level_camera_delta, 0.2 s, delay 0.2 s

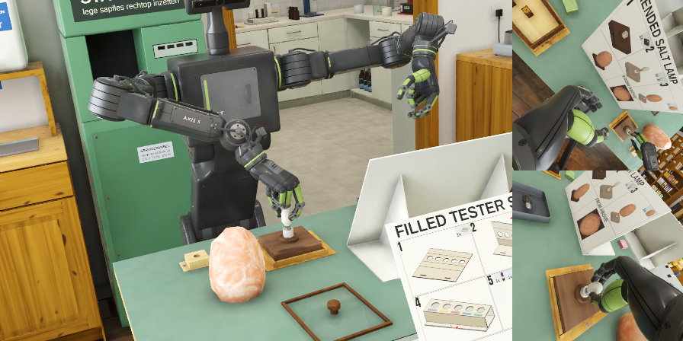R 12 577 1355, 0 100 1, 90 0 -44, 17, tips 15 32 124, 24 64 125, 5 64 125, -10 41 57, -22 41 52. L 342 381 1513, -75 45 -48, -54 -84 7, 40, tips 15 -19 124, 23 -74 125, 7 -74 125, -10 -40 66, -21 -39 60. Base. Camera 676, -3 32 95, 99 10 0

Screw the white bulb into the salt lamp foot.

R501501501500586500485t503520493i498490497m500490496r499503499l500501499 L500500500500500500501t500500500i500500500r500500499l500500500 B500500500
